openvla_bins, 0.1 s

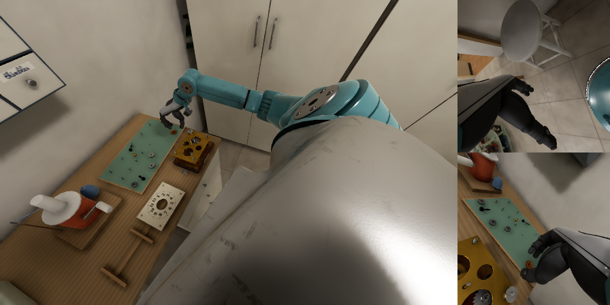R -229 -116 657, 0 55 83, -99 -9 6, 34, tips 16 22 124, 23 71 126, 7 72 125. L -203 670 455, 58 65 48, 81 -52 -27, 96, tips 15 12 123, 21 -106 124, 4 -106 125. Base. Camera 1362, 0 -56 -83

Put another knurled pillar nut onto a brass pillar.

113 139 127 128 131 132 92 128 128 128 128 128 128 128 128 128 128 128 128 128 128 128 255 128 128 128 128 128 128 128 128 128 128 128 128
